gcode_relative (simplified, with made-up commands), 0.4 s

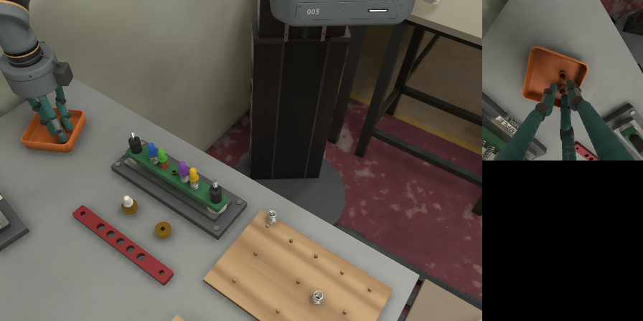R 255 -573 31, 0 1 -100, -79 61 0, 25. Base. Camera 940 -192 737, -64 2 -77, 3 100 0

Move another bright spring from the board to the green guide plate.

G91 G1 X4.0 Y6.9 Z59.9 A-0.1 B0.0 C0.0 S30.0
